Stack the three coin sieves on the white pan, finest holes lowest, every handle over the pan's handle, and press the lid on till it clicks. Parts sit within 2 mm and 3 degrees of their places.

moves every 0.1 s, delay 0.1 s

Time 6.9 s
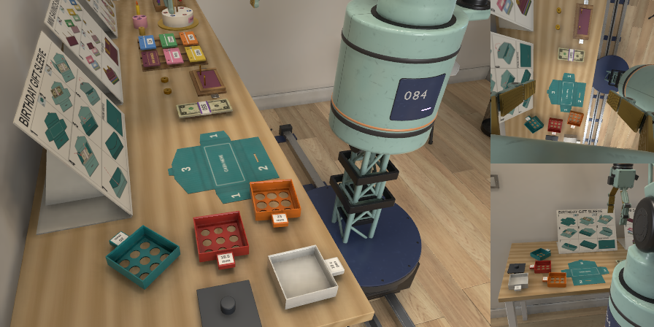C539 R482577484500600500597500525176e540389492

hold
R500502500
R500506500e500506500
R500512500e501512500
R500517500e501518500
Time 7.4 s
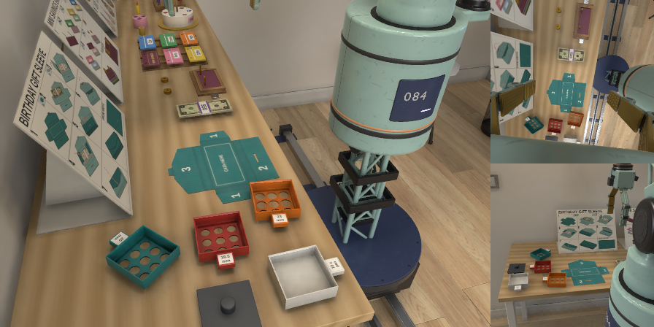C539 R482579484500600500597500524176e539390492

R500522500e498521500
R500526500e495523499
R500525500e496522499
R500521500e499521500
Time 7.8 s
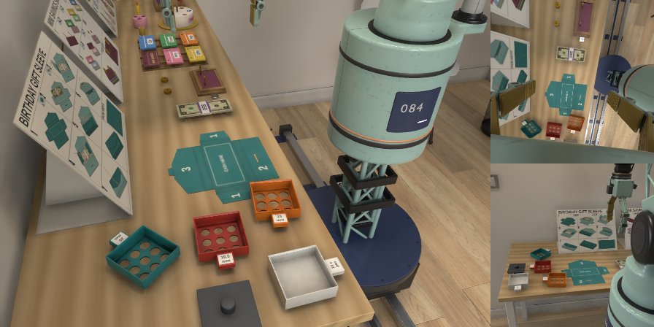C539 R482589484500600500597500524176e538399491

R500520500e501520500
R500519500e502520500
R500520500e501520500
R500520500e500520500
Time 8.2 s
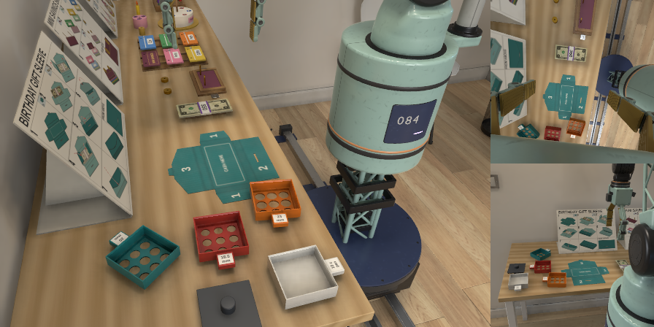C539 R482597484500600500597500524176e538408491

R500520500e501520500
R500520500e501520500
R500520500e501520500
R500520500e501520500
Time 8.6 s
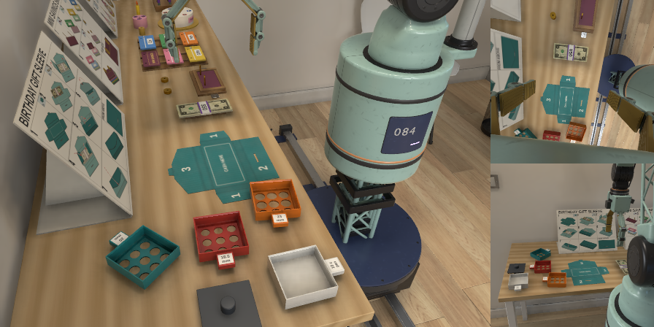C539 R482606484500600500597500524176e538417491

R500520500e501520500
R500520500e501520500
R500521500e500521500
R500520500e500520500
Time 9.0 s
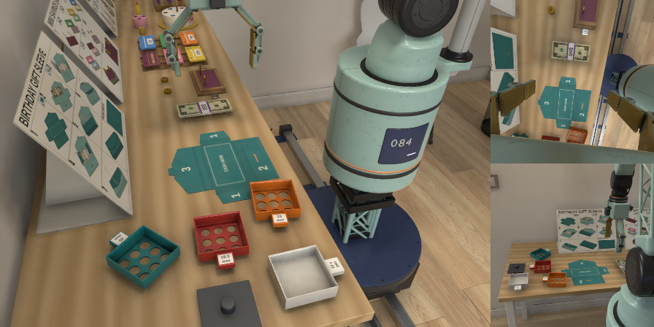C539 R482615484500600500597500524176e538426491

R500518500e503519500
R500512500e507516501
R500506500e506509501
hold
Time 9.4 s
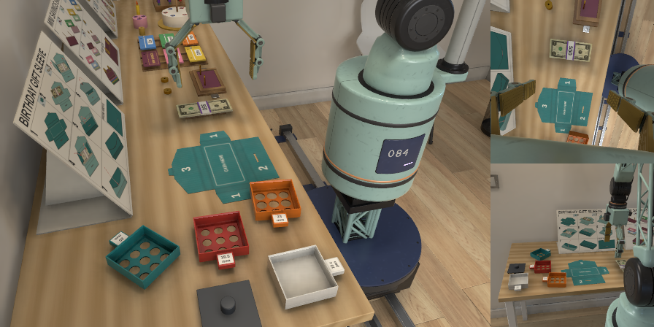C539 R482622484500600500597500524176e540434492

hold
hold
hold
R501502489
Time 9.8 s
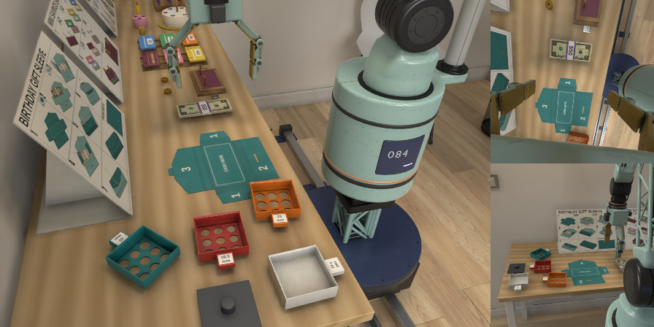C539 R482622484500600500597500524176e540434492

R502505475
R503509459
R503510448500500500488
R504510441
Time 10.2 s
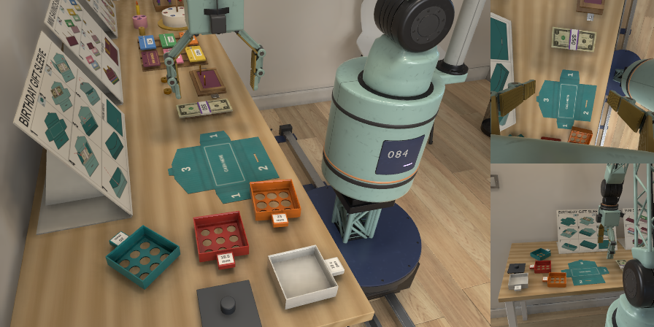C539 R483624471500600501597500524176e538436486

R505510439498501500469
R505509438
R505508438497500499470
R505507438497500499500
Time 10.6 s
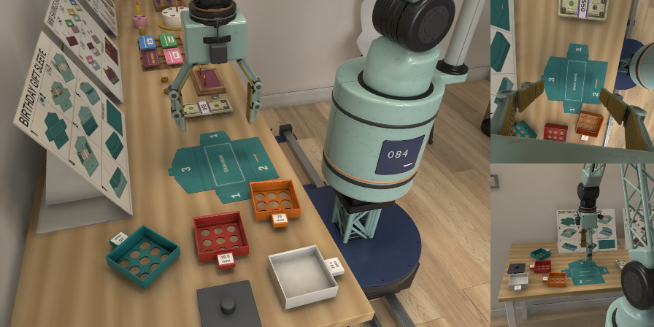C539 R485628445499600503597500523141e535439470

R504507438497500500479
R505507438
R505507438496501499500
R504507439
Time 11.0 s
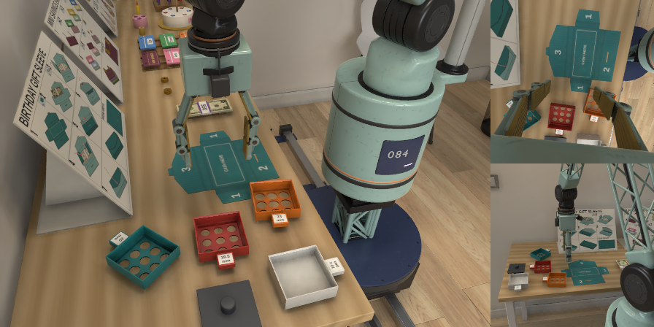C539 R487631415499600503598500522114e535445449

R504508439
R504512443
R504515449497500500500
R503517465
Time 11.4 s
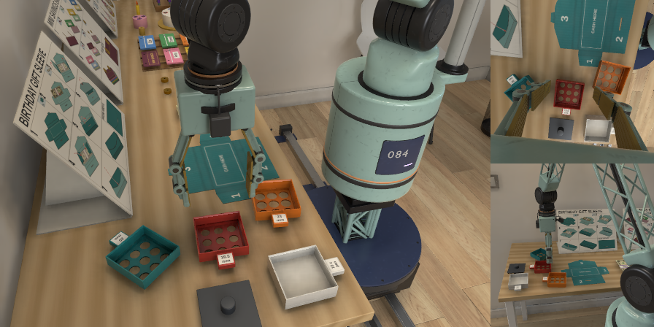C539 R488635394500600502598500522114e534450438

R501517481
R500514493
R500509498
hold
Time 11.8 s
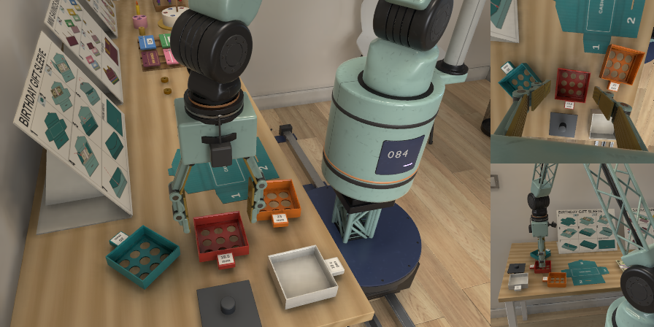C539 R489642386500600501598500521114e532456429

hold
hold
hold
R500508500
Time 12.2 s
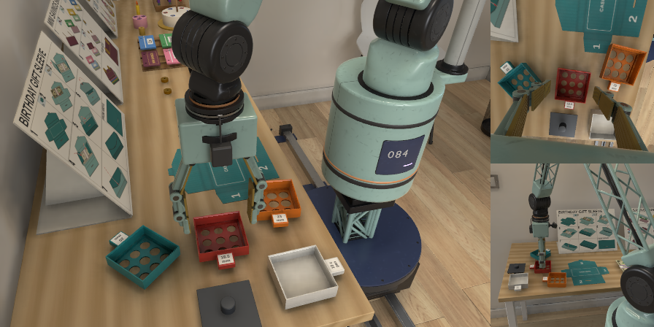C539 R489642386500600500598500522114e531456429

R500516501
R500522500
R500521500500501500500
R500517500
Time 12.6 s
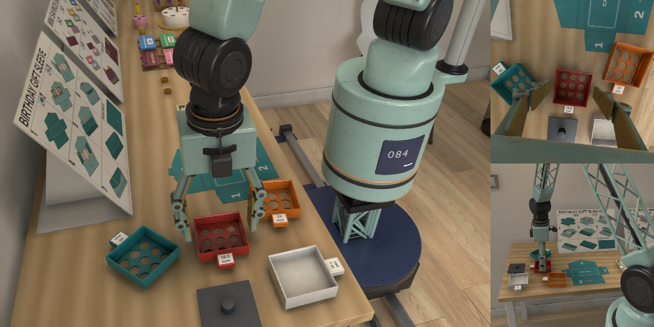C539 R489649386500600500598500521114e528459426

R500511500500500500472
R500505500
hold
hold
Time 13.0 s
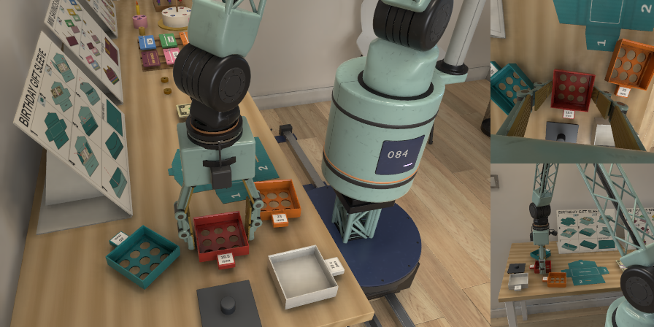C539 R489653386500600500598500521098e525463423

R500500500
hold
R500498500
R501489499500499500500
R504478498500495500500
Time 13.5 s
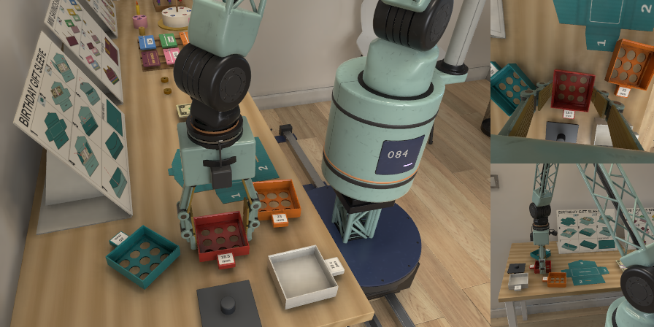C539 R489653386500600500598500521095e525463424

R512473493500485500500
R520474487500474500500
R527481483501468500500
R528488482500466499500
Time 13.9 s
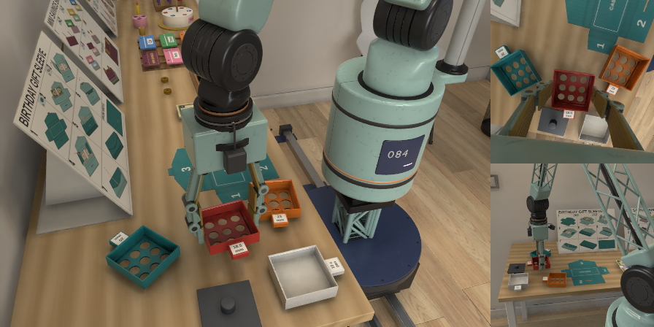C539 R494643384500600500591500542095e534456427

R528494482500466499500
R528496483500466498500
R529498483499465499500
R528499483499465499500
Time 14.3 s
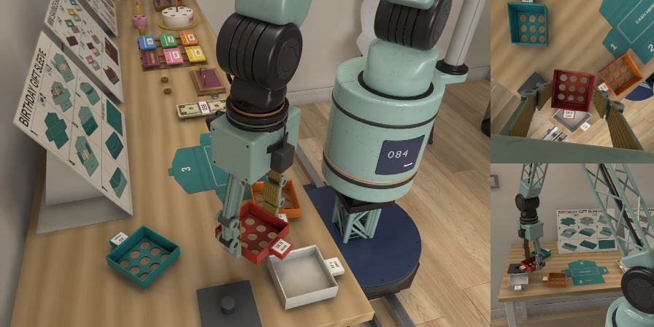C539 R506639376499600501558500582095e543453424

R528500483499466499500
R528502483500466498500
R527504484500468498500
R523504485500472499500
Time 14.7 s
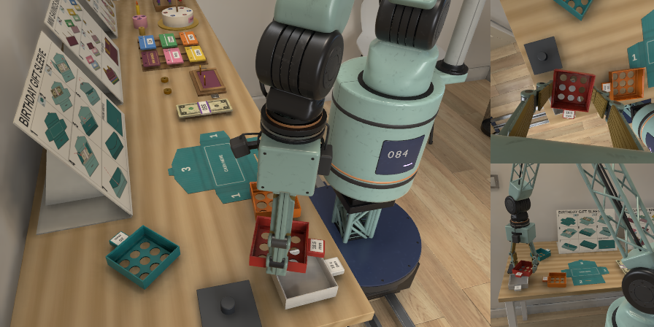C539 R518639368499600501508500600095e551453419

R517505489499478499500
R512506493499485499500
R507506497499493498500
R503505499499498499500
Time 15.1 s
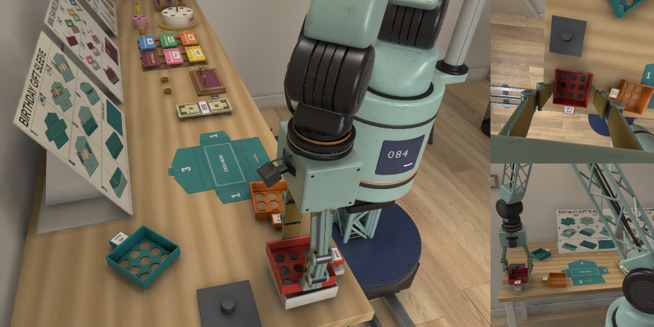C539 R526641363499600501474499597095e555454415

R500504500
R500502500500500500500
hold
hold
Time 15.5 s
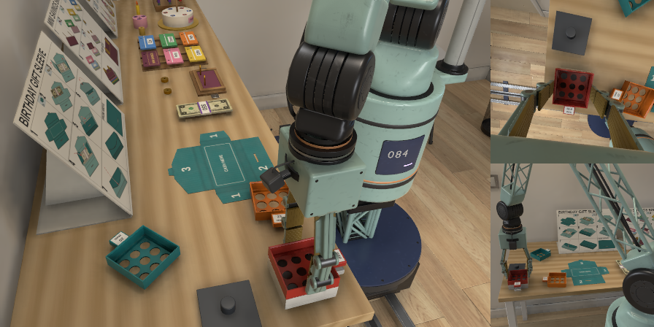C539 R527643363500600500472500596095e554455414

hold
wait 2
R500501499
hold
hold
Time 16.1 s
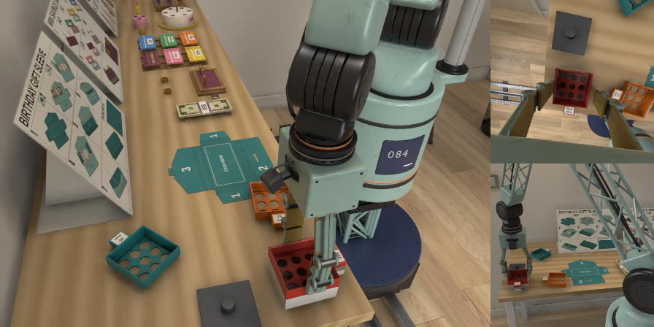C539 R527643363500600500472500596095e554455414

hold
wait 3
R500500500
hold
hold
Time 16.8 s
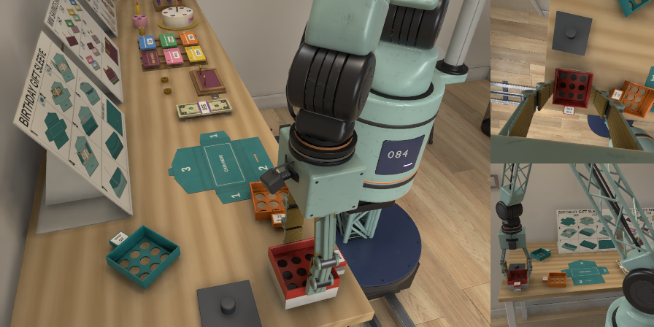C539 R527643363500600500472500596095e554455413

hold
R500500500500500500521
hold
hold
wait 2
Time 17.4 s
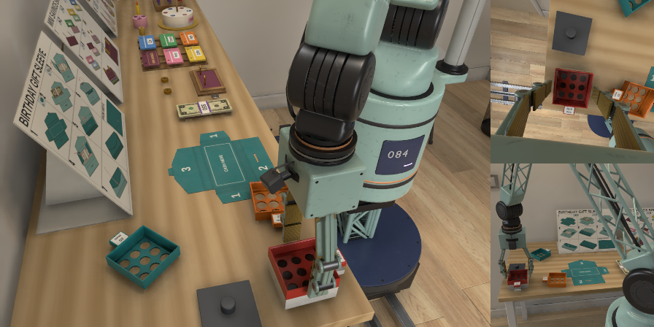C539 R527643363500600500472500596115e554455414

hold
R499497500
R496489501500501500500
R487483502500504500500
R470483505500510500500
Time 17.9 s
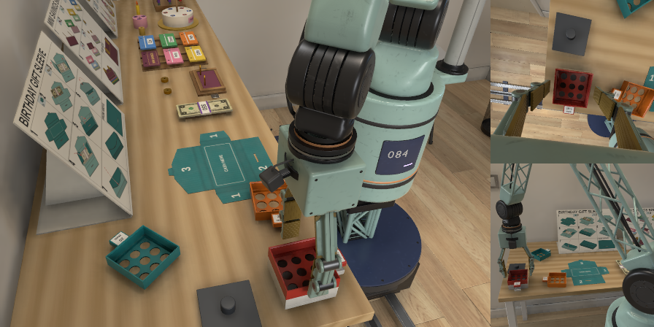C539 R525640363500600500473500596116e554453417

R455488506500515499500
R447494508500518499500
R444499508501519500500
R443502508501520501500
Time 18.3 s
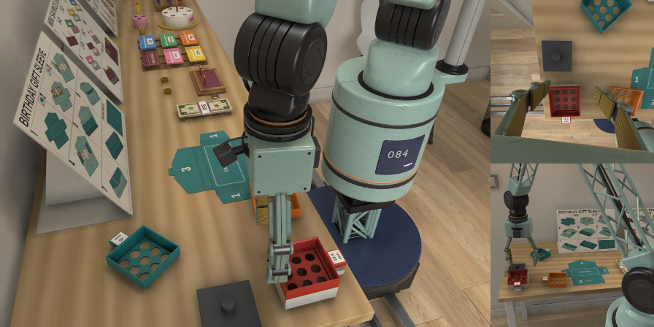C539 R506635366502600500496500600116e542455422

R443503508501520502500
R444504509500519502500
R444506508500519502500
R443508508500519502500
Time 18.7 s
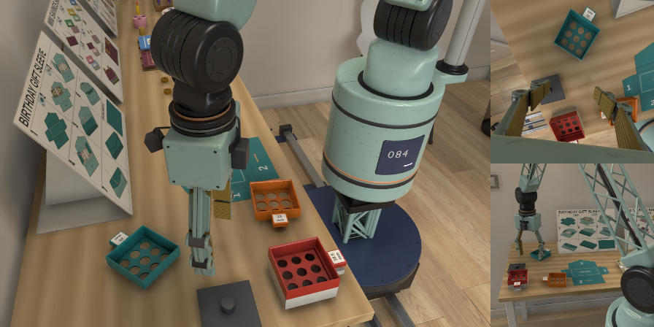C539 R485636369502600500522500598116e532459423

R445509507501518503500
R451510508501517503500
R460512506500514503500
R472513504500509502500
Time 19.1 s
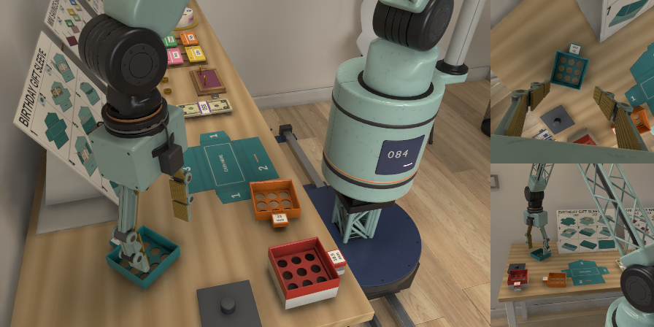C539 R462640372502600500548499588116e518467425

R484512502500505502500
R493510500
R499505500
R500503500500500502500
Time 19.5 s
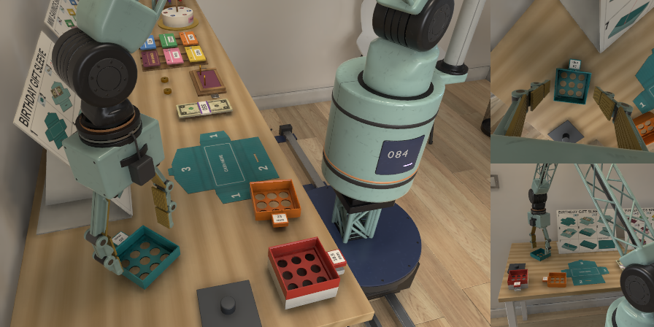C539 R453644374502600500556499583116e512472424

hold
hold
hold
R501505499
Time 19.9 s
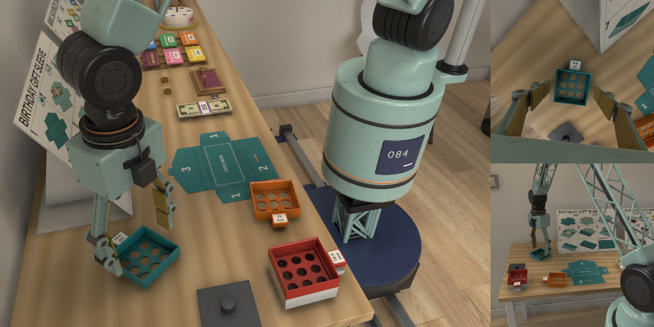C539 R453645374500600500556500583116e512472424

R501511499
R500515500
R500515500
R500512500
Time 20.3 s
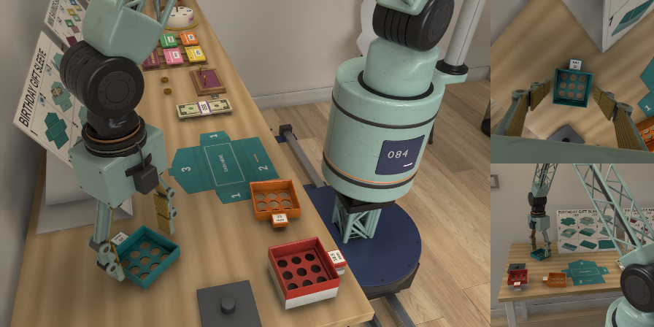C539 R453649373500600500556500583116e510474423

R500508500500500500470
R500504500
hold
hold
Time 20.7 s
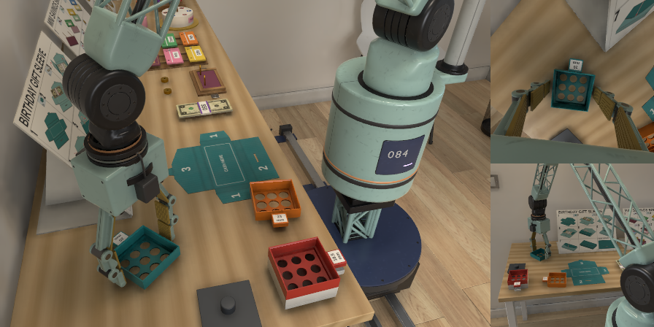C539 R453653373500600500556499583116e509476421

hold
hold
R500498500
R503491500500503500500
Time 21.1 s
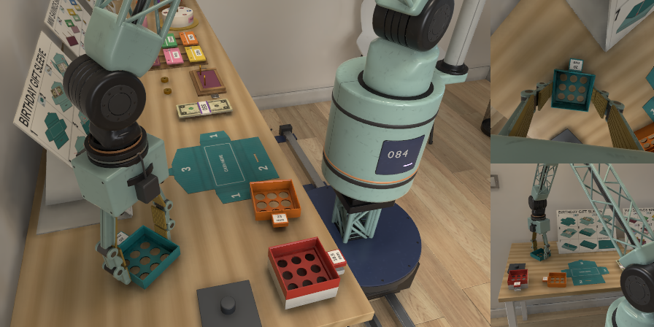C539 R453653373500600500556500583095e509476421

R508482499500507500500
R518477498500516500500
R528478496500525500500
R535482494501530500500
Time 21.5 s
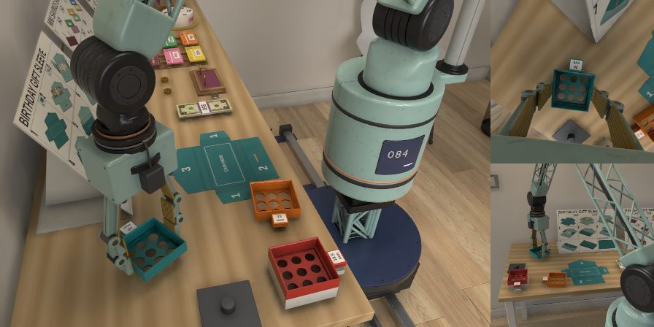C539 R459646373500600499570501572095e514471423

R537485494501531499500
R537488494500531499500
R536489495500532498500
R536490495500532498500
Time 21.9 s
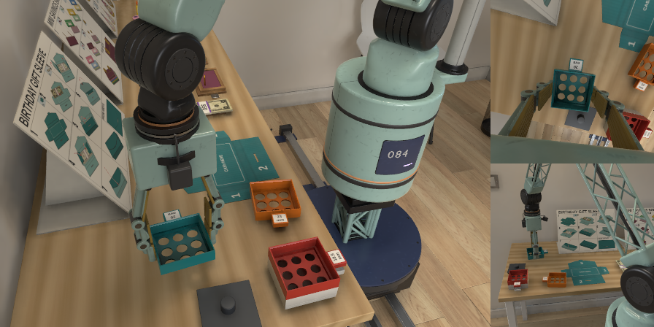C539 R474639370498600500595502531095e525463423

R537491495500532498500
R537492494500533498500
R537493494500532498500
R537493495500532498500
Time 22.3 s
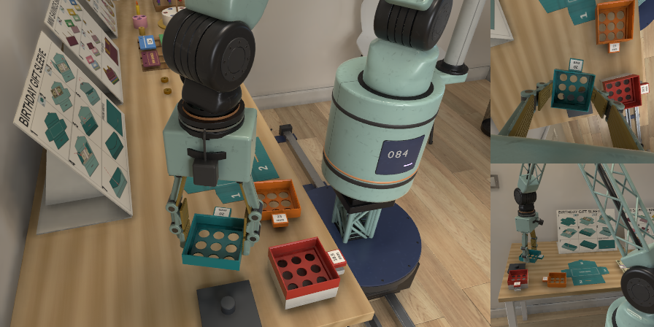C539 R490636368499600500598501482095e536457423

R537493494500532499500
R537494494500532499500
R536496494500532498500
R537496495500533498500
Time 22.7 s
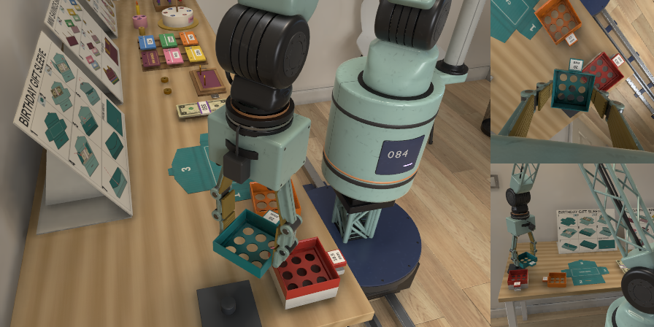C539 R506633366498600500578501438095e546453422

R536498494500532498500
R534500495500529498500
R529503496500526499500
R521507497500519499500
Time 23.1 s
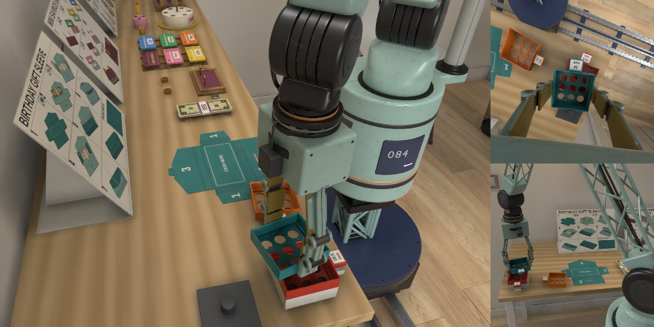C539 R521633363499600500542501409095e555451421

R513510498500511498500
R506509498499505498500
R502505499499502499500
R500502500
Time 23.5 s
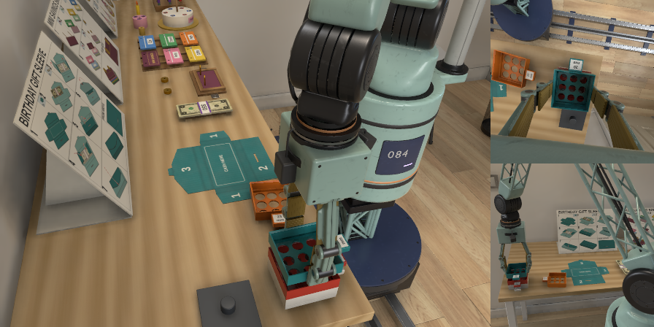C539 R527636363500600500528500404095e557452418

R499502501
hold
R500500500
hold
hold
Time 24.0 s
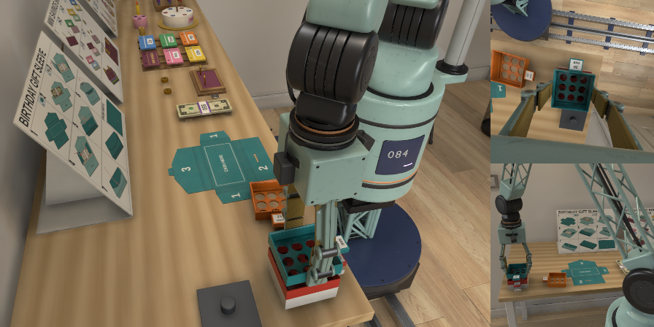C539 R526637363500600500527500404095e556452418

hold
R501502500
R501505501
R501506501
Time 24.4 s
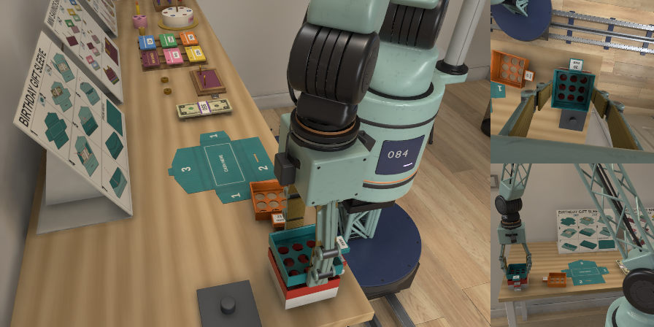C539 R527637363500600500527500404095e556452417

R501505501
R500505500
R500505500
R500504500
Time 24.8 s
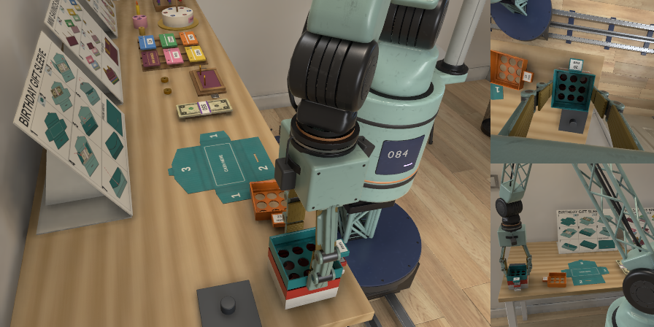C539 R527640363500600500528500404095e555453416

R500502500
R500501500
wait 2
R500501500500499500521
hold
